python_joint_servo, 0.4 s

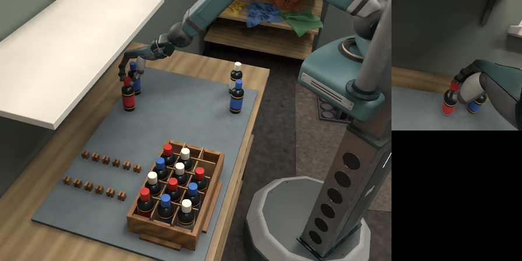R joints -48 56 84 -12 39, 521 568 935, -5 51 -86, 94 31 12, 17, tips 15 31 124, 21 62 126, 4 62 125. Torso joints 698. Base. Camera -409 1058 1690, 55 -47 -69, -62 -78 4
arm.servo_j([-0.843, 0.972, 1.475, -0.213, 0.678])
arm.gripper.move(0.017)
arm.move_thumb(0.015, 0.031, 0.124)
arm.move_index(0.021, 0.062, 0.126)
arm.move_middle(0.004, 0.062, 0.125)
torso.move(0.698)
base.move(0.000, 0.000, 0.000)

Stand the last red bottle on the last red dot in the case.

arm.servo_j([-0.848, 0.940, 1.500, -0.208, 0.678])
arm.gripper.move(0.002)
arm.move_thumb(0.015, 0.039, 0.122)
arm.move_index(0.020, 0.055, 0.124)
arm.move_middle(0.004, 0.059, 0.125)
